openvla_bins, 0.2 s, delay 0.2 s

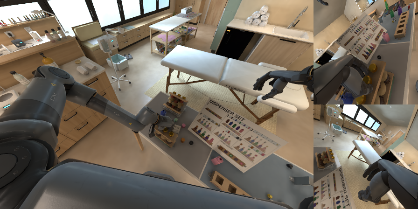R 464 -55 461, 0 60 80, 8 -79 60, 40, tips 16 19 124, 26 75 124, 6 75 125, -13 40 67. L 57 159 662, 0 60 80, -97 20 -15, 30, tips 18 -23 124, 26 -70 125, 6 -70 125, -13 -40 63. Base. Camera 1649, 0 -61 -79

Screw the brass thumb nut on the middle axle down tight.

128 128 128 128 128 128 107 128 128 128 128 128 128 128 128 128 128 128 128 129 127 129 127 81 66 88 128 123 128 128 132 128 128 133 128 128 128 128 128 128 128
